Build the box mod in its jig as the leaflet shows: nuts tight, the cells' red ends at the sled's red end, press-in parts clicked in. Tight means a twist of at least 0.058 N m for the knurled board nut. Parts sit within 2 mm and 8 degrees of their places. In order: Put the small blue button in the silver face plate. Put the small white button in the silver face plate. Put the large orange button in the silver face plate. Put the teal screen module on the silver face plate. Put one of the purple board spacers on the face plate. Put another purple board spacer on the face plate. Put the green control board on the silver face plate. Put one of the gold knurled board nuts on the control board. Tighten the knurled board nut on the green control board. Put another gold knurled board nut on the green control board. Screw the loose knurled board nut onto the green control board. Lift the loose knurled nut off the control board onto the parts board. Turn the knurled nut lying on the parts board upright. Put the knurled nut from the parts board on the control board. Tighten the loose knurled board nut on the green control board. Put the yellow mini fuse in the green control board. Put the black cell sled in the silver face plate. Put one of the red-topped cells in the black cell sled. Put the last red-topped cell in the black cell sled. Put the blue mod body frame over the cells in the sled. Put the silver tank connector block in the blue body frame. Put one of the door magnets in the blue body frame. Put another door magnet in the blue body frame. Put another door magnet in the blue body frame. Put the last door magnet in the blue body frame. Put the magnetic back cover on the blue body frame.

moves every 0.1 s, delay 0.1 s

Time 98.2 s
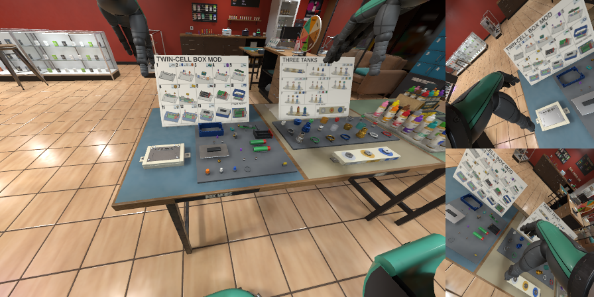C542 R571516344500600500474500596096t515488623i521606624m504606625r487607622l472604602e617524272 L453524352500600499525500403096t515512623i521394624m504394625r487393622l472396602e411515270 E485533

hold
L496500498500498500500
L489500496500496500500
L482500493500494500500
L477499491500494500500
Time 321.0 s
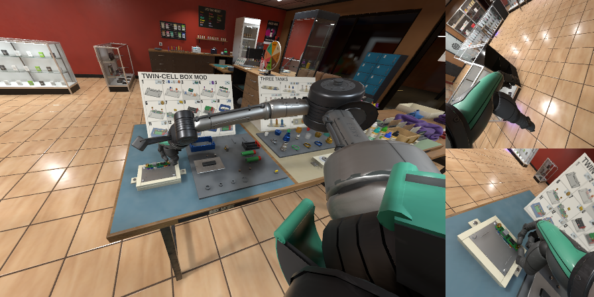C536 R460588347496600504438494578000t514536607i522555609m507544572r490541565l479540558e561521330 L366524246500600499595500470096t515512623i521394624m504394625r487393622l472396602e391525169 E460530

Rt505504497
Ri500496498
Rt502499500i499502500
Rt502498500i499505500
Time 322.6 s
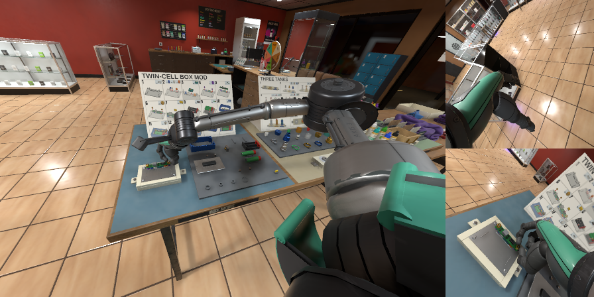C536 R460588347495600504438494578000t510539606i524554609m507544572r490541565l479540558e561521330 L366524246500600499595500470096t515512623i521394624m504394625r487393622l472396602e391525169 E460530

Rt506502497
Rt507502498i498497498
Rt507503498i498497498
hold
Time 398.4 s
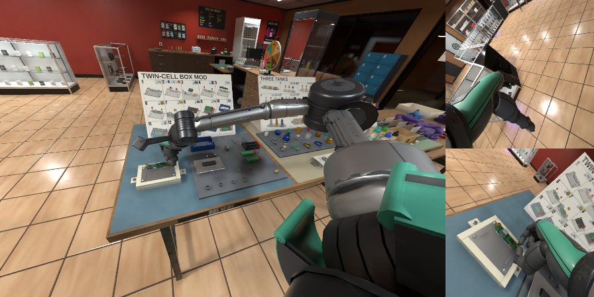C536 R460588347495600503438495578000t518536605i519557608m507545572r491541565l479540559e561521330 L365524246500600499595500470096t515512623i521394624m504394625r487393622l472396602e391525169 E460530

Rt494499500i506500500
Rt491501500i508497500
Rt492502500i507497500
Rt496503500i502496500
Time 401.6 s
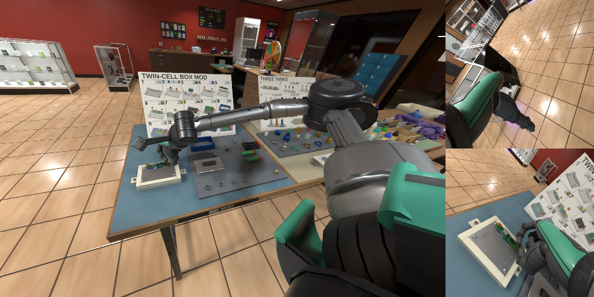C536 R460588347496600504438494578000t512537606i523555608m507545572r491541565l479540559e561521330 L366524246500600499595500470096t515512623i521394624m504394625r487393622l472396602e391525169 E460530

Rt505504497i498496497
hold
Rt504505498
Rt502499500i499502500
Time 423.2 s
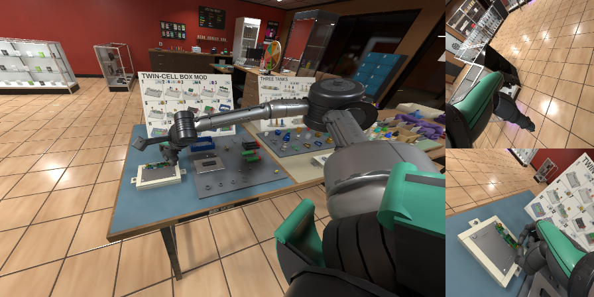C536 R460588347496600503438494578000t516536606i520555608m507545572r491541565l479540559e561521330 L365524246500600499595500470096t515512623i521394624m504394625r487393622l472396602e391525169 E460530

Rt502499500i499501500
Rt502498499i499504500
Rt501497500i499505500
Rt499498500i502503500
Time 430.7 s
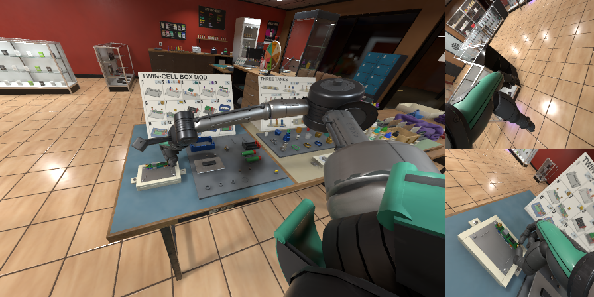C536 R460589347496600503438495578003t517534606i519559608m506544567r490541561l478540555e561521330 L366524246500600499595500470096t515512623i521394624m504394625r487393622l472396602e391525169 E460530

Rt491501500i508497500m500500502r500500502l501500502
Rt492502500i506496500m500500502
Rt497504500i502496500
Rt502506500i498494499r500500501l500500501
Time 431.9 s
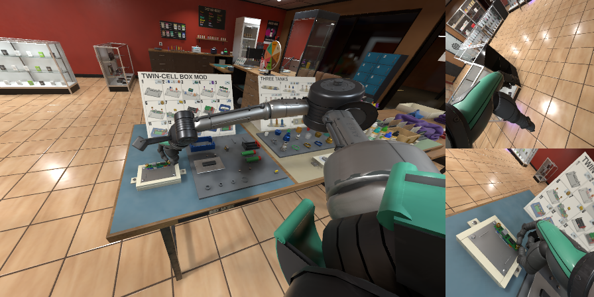C536 R460588347496600504438494578000t512539606i522554608m506544572r490541565l478540558e561521330 L366524246500600499595500470096t515512623i521394624m504394625r487393622l472396602e391525169 E460530

Rt507502498i498497498
hold
Rt504499500i499501500
Rt503498500i499503500
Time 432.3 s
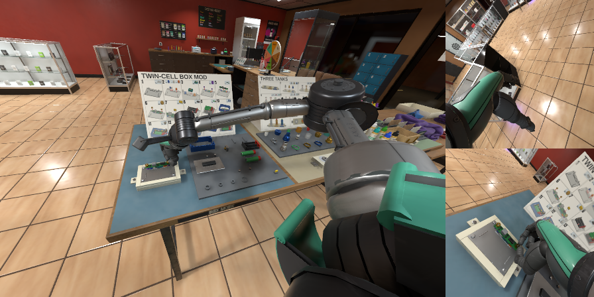C536 R460590350496600504438494579000t516537606i519555608m506544572r490541565l478540558e561523332 L365526249500600499595500470096t515512623i521394624m504394625r487393622l472396602e390527172 E460530

Rt502497500i499505500
Rt499497500i501504500
Rt495499500i505501500
Rt491501500i508498500
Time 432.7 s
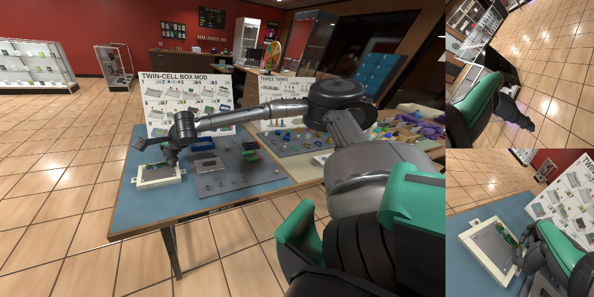C536 R460589347496600503438495578004t518534606i519560608m506544572r490541565l478540558e561521330 L366524246500600499595500470096t515512623i521394624m504394625r487393622l472396602e391525169 E460530

Rt490502500i507496500
Rt494503500i504496500
Rt500505500i500495499
Rt504506499i497493498
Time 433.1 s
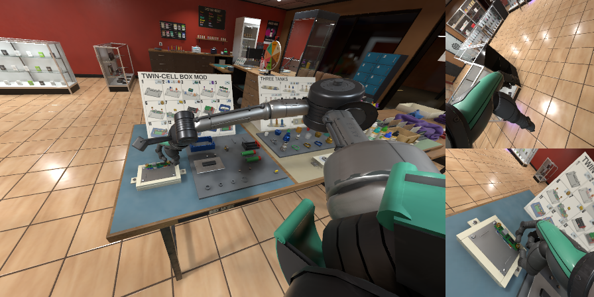C536 R460589347496600504438494578000t508536606i527557609m506544572r490541565l478540558e561521330 L366524246500600499595500470096t515512623i521394624m504394625r487393622l472396602e391525169 E460530

Rt505506498i495492497
Rt504503499i496495498
Rt504501499
Ri498497498
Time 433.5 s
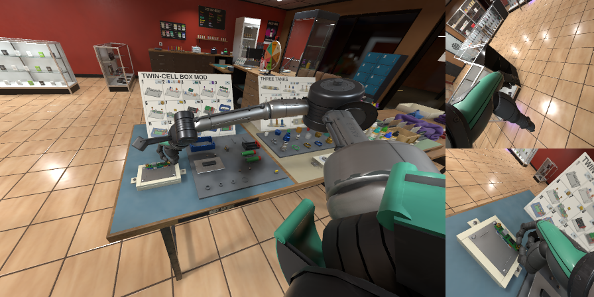C536 R460588347496600504438494578000t510540605i524553608m506544572r490541565l478540558e561521330 L366524246500600499595500470096t515512623i521394624m504394625r487393622l472396602e391525169 E460530

Rt505501499i497497498
Rt506501499
Rt506501499i497497498
Rt507502498
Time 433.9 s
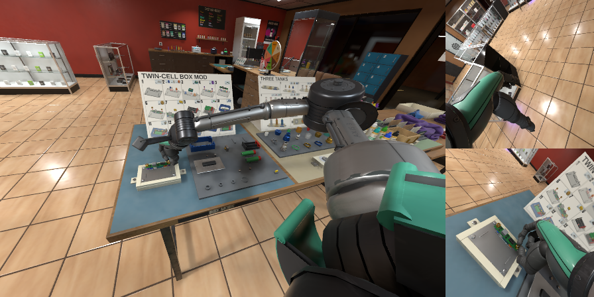C536 R460588347496600504438494578000t512538606i521555608m506544572r490541565l478540558e561521330 L366524246500600499595500470096t515512623i521394624m504394625r487393622l472396602e391525169 E460530

hold
Rt506503498
Rt504498500i499503500
Rt504497500i499505500
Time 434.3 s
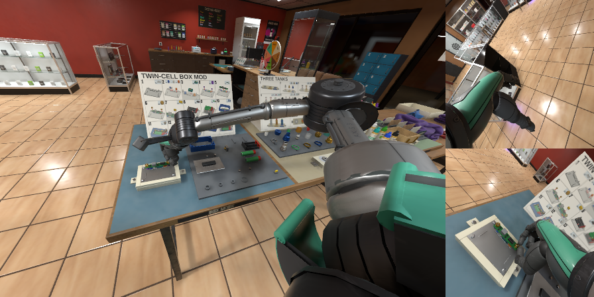C536 R460590350496600504438494579000t515537606i519555608m506544572r490541565l478540558e561523332 L365526249500600499595500470096t515512623i521394624m504394625r487393622l472396602e390527172 E460530

Rt502497500i499505500
Rt497498500i503503500
Rt492500500i507499500
Rt490502500i509497500
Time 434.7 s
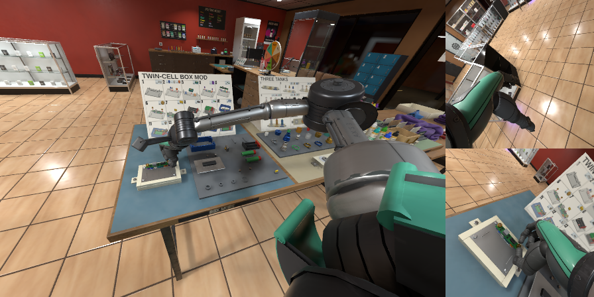C536 R460589347496600503438495578003t515534606i522560608m506544572r490541565l478540558e562521330 L366524246500600499595500470096t515512623i521394624m504394625r487393622l472396602e391525170 E460530

Rt492503500i505496500
Rt497504500i501495499
Rt502505499i497493498
Rt505506499i495492498
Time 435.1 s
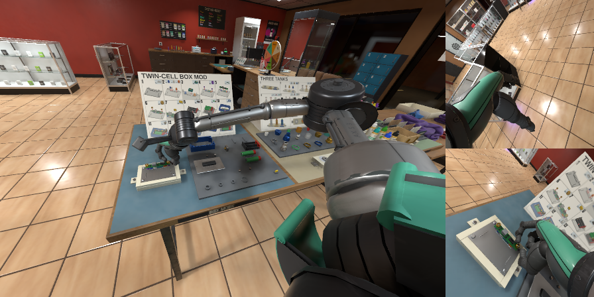C536 R460589347496600503438495578000t508538606i527555608m506544572r490541565l478540558e561521330 L365524246500600499595500470096t515512623i521394624m504394625r487393622l472396602e391525169 E460530

Rt505504499i496495498
hold
Rt504501499
Rt505501499i498497498
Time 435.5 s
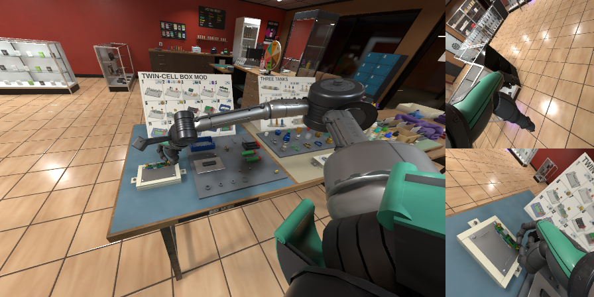C536 R460588347496600504438494578000t511540606i524554608m506544572r490541565l478540558e561521330 L366524246500600499595500470096t515512623i521394624m504394625r487393622l472396602e391525169 E460530

Rt506501498i497497497
Rt506501498i496497497
Rt507502498
hold
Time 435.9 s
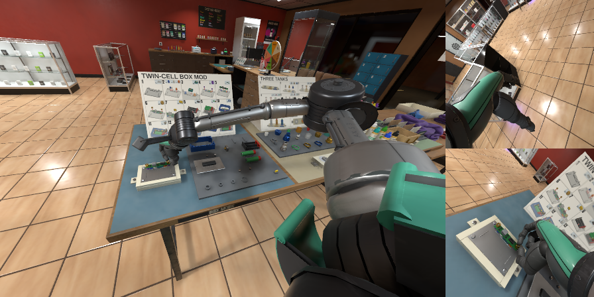C536 R460588347496600504438494578000t514537606i520555608m506544572r490541565l478540558e561521330 L366524246500600499595500470096t515512623i521394624m504394625r487393622l472396602e391525169 E460530

Rt506504498i500496498
Rt503499500i499501500
Rt502497500i499504500
Ri499505500
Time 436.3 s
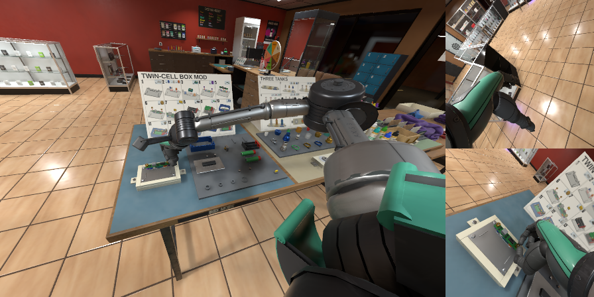C536 R460590350496600503438494578000t518536605i519556608m506544572r490541565l478540558e561523332 L365526249500600499595500470096t515512623i521394624m504394625r487393622l472396602e390527172 E460530

Rt498497500i502504500
Rt494499500i506501500
Rt490501500i508497500
Rt491503500i507496500
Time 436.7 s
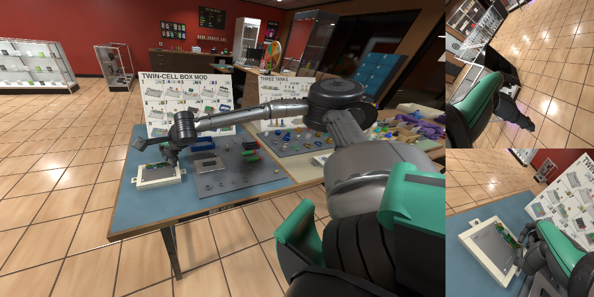C536 R460589347496600503438495578004t514534605i522560608m506544572r490541565l478540558e561521330 L366524246500600499595500470096t515512623i521394624m504394625r487393622l472396602e391525169 E460530

Rt496504500i503495500
Rt501505500i499494499
Rt505506499i496492498
Rt505505499
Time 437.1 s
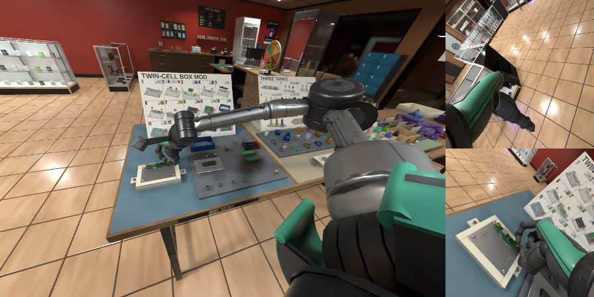C536 R460589347496600503438495578000t510539605i526553608m506544572r490541565l478540558e561521330 L365524246500600499595500470096t515512623i521394624m504394625r487393622l472396602e391525169 E460530

Ri497496498
Rt503502499i497497498
Rt504501499
Rt505501499i496497498
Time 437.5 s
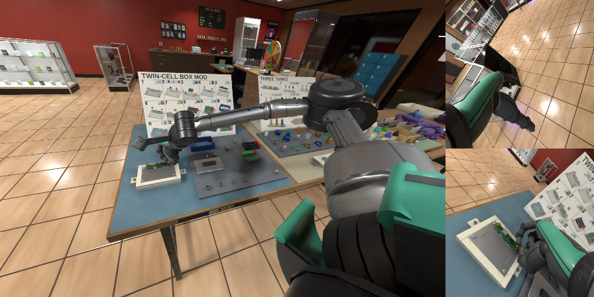C536 R460588347496600504438494578000t511540606i524553608m506544572r490541565l478540558e561521330 L366524246500600499595500470096t515512623i521394624m504394625r487393622l472396602e391525169 E460530

Rt506501498
Rt507502498i497497497
Ri498497497
Rt507503498
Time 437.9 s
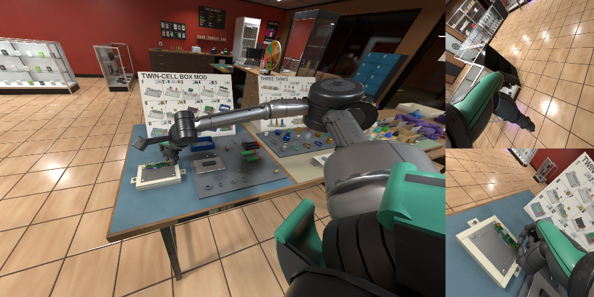C536 R460588347496600504438494578000t514537606i520555608m506544572r490541565l478540558e561521330 L366524246500600499595500470096t515512623i521394624m504394625r487393622l472396602e391525169 E460530

Rt504499500i499500500
Rt503498500i499503500
Rt502497500i499505500
Rt500497500i501504500
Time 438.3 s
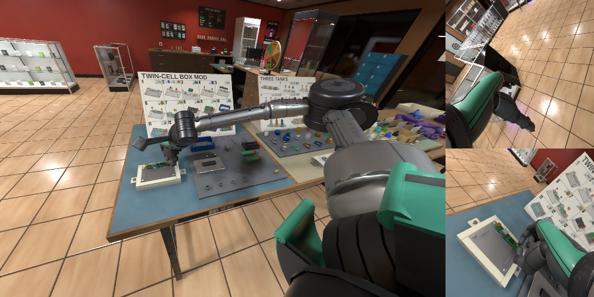C536 R460588347495600503438495578000t518536606i518557608m506544572r490541565l478540558e561521330 L365524246500600499595500470096t515512623i521394624m504394625r487393622l472396602e391525169 E460530

Rt495498500i504502500
Rt491500500i508498500
Rt490502500i508496500
Rt494503500i505496500
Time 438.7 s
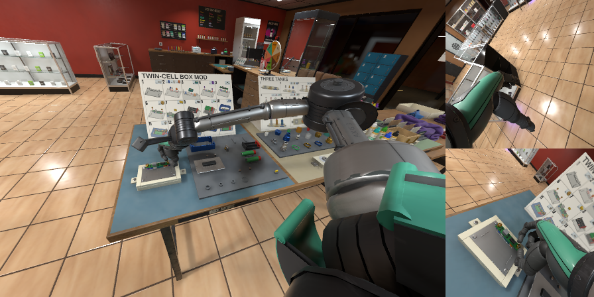C536 R460589347496600504438495578002t510534606i526558608m506544572r490541565l478540558e561521330 L366524246500600499595500470096t515512623i521394624m504394625r487393622l472396602e391525169 E460530

Rt499505500i500495499
Rt504506499i497493498
Rt505507498i495492497
Rt504504499i496495498
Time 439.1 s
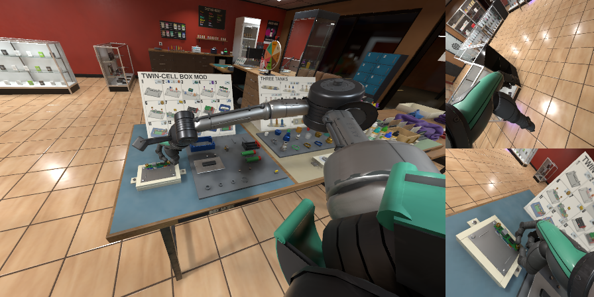C536 R460589347496600504438495578000t511540605i525553608m506544572r490541565l478540558e561521330 L365524246500600499595500470096t515512623i521394624m504394625r487393622l472396602e391525169 E460530

Rt503502499
Rt504501499i497497498
Rt505501499
Rt506501499i497497498
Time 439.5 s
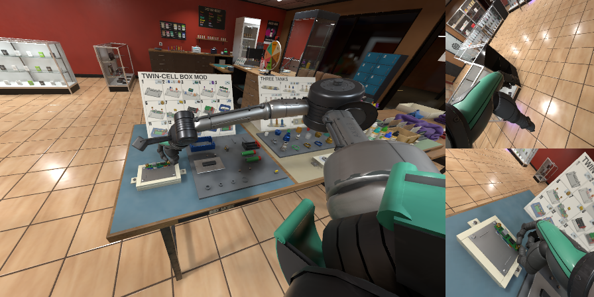C536 R460588347496600504438494578000t511539606i523554608m506544572r490541565l478540558e561521330 L366524246500600499595500470096t515512623i521394624m504394625r487393622l472396602e391525169 E460530

Rt506502499
Rt507502498i497497498
Rt507503498
hold
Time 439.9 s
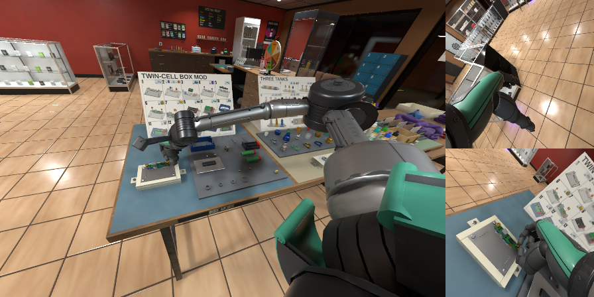C536 R460588347496600504438494578000t515537606i519555608m506544572r490541565l478540558e561521330 L366524246500600499595500470096t515512623i521394624m504394625r487393622l472396602e391525169 E460530

Rt503498500i500502500
Rt502497499i499505499
hold
Rt498498500i503503500
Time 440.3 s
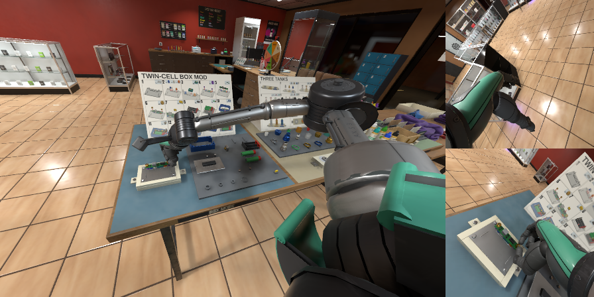C536 R460588347495600503438495578002t518535605i518558608m506544572r490541565l478540558e561521330 L365524246500600499595500470096t515512623i521394624m504394625r487393622l472396602e391525169 E460530

Rt493500500i506500500
Rt490501500i509497500
Rt491502500i506496500
Rt496503500i502495500
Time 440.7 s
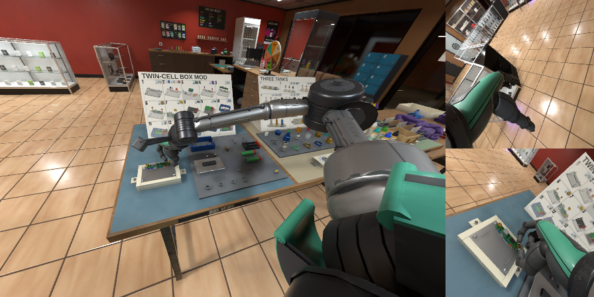C536 R460589347496600504438495578002t510535605i526558608m506544572r490541565l478540558e561521330 L366524246500600499595500470096t515512623i521394624m504394625r487393622l472396602e391525169 E460530

Rt502505500i498494499
Rt505507499i496492498
Rt505505499
Rt504502499i497496498
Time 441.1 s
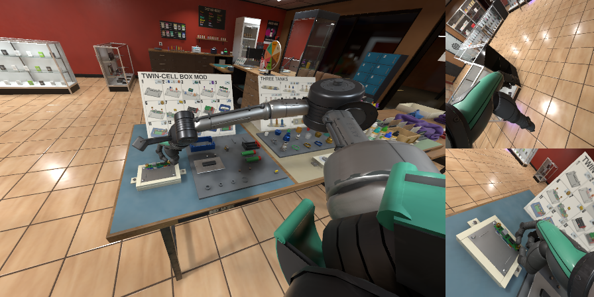C536 R460589347496600504438494578000t511540605i525553608m506544572r490541565l478540558e561521330 L365524246500600499595500470096t515512623i521394624m504394625r487393622l472396602e391525169 E460530

hold
Rt505501499i497497498
Ri497498498
Rt506501499i496498498
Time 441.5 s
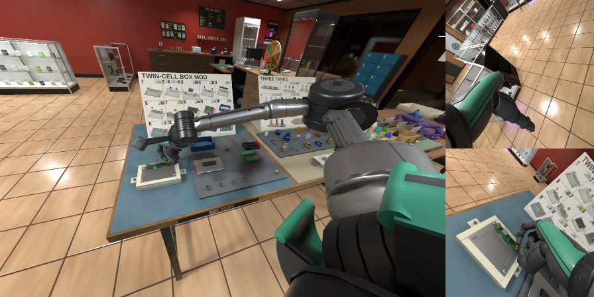C536 R460588347496600504438494578000t511540605i523554608m506544572r490541565l478540558e561521330 L366524246500600499595500470096t515512623i521394624m504394625r487393622l472396602e391525169 E460530

Rt507501499
Ri498497498
Rt507502498
Rt505498500i499501500
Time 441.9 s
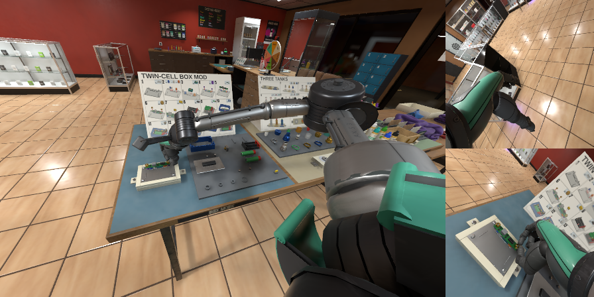C536 R460590350496600504438494579000t514538606i519555608m506544572r490541565l478540558e561523332 L365526249500600499595500470096t515512623i521394624m504394625r487393622l472396602e390527172 E460530

Rt504497500i499504500
Rt503496500i499506500
Rt500497500i501504500
Rt495499500i505501500
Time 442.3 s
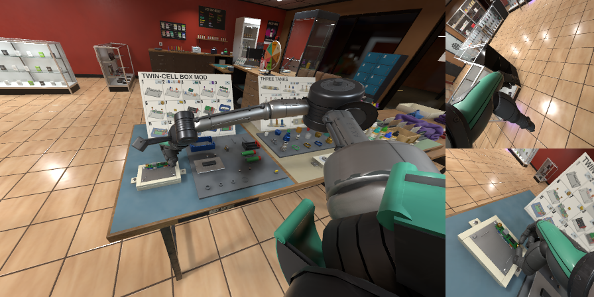C536 R460589347496600503438495578003t518534605i518559608m506544572r490541565l478540558e561521330 L365524246500600499595500470096t515512623i521394624m504394625r487393622l472396602e391525169 E460530

Rt491501500i508498500
Rt490503500i508496500
Rt494503500i504496500
R500499499t500505500i500494499
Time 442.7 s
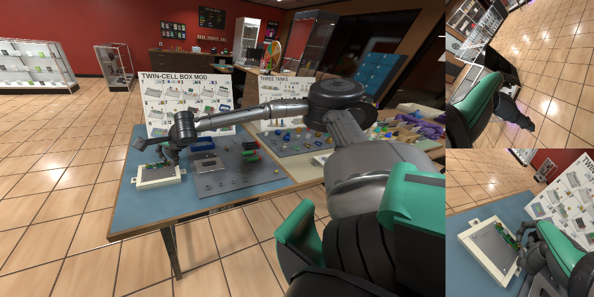C536 R460589347496600504438494578001t509535605i527558608m506544572r490541565l478540558e561521330 L366524246500600499595500470096t515512623i521394624m504394625r487393622l472396602e391525169 E460530

Rt504506499i496493498
Rt505506499i495492498
Rt504503499i496495498
Ri497497498
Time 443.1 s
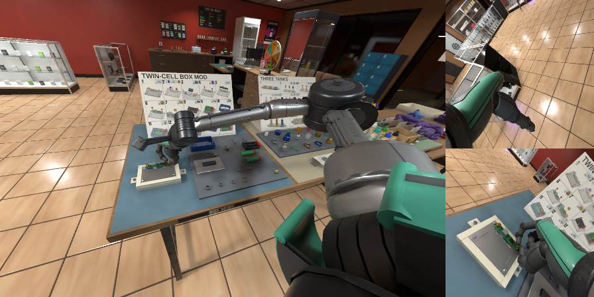C536 R460588347496600504438494578000t510540606i525553608m506544572r490541565l478540558e562521330 L365524246500600499595500470096t515512623i521394624m504394625r487393622l472396602e391525169 E460530

Rt505501499
Rt506501499i497497498
Ri497497498
Rt507502498i497497498
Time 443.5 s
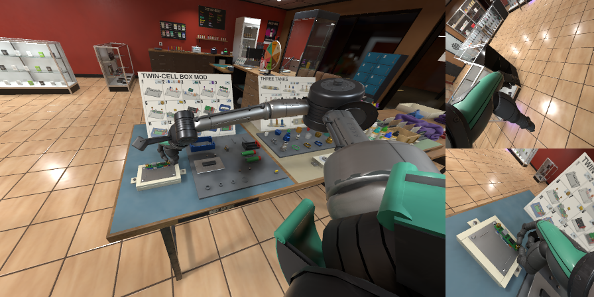C536 R460588347496600504438494578000t511539606i523554608m506544572r490541565l478540558e561521330 L366524246500600499595500470096t515512623i521394624m504394625r487393622l472396602e391525169 E460530

Ri497497498
Rt506503498
Rt505504498
Rt503498500i500502500
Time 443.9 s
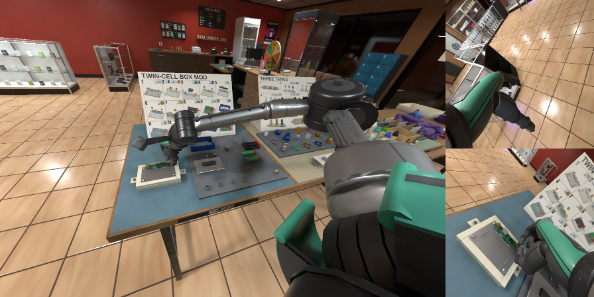C536 R460588347496600504438494578000t516537606i519556608m506544572r490541565l478540558e561521330 L366524246500600499595500470096t515512623i521394624m504394625r487393622l472396602e391525169 E460530

Rt503497499i500505499
Rt501496500i500505500
Rt496498500i503503500
Rt492500500i507499500
